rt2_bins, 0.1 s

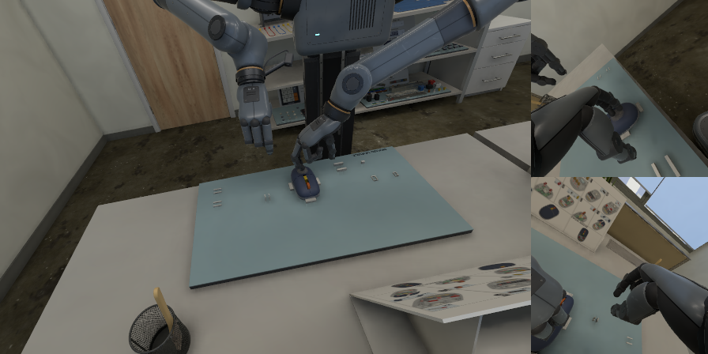R 480 -240 936, 0 0 -100, 100 0 0, 2, tips 17 36 124, 25 66 124, 6 43 75, -13 40 66. L 411 -117 829, -2 10 -99, -16 98 11, 70, tips 17 -3 124, 28 -90 125, 6 -90 125, -13 -40 67. Base. Camera 992 -180 1259, -77 -11 -63, -3 99 -14

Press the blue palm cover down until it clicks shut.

0 128 128 128 128 128 128 248 128 128 128 128 128 128 128 128 128 128 128 128 128 128 126 128 128 128 69 128 128 128 128 128 128 128 128 128 128 128 128 128 128 128
